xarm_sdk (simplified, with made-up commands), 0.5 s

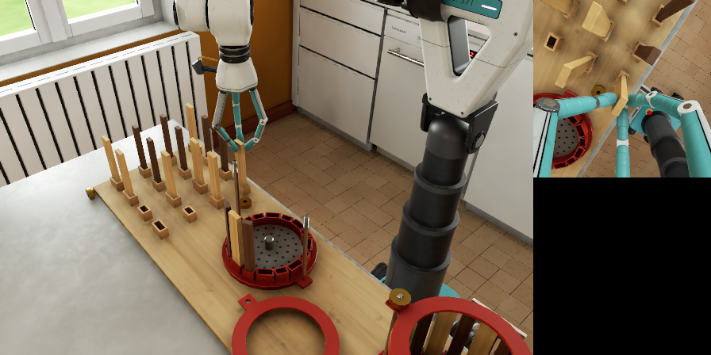R 420 -254 1044, -1 0 -100, -100 -2 1, 11, tips 0 -14 200, 9 6 200, -9 6 200. Base. Camera 906 454 1635, -48 -61 -62, -78 63 -2
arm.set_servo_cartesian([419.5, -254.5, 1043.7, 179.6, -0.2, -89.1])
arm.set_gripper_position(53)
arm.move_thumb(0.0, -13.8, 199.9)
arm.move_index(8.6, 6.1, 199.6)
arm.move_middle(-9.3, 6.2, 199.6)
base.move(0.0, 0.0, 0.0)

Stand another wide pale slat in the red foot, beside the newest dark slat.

arm.set_servo_cartesian([420.4, -253.7, 1067.4, 179.6, -0.2, -89.1])
arm.set_gripper_position(173)
arm.move_thumb(0.0, 17.4, 186.5)
arm.move_index(-21.7, -15.0, 181.5)
arm.move_middle(22.3, -16.9, 181.4)
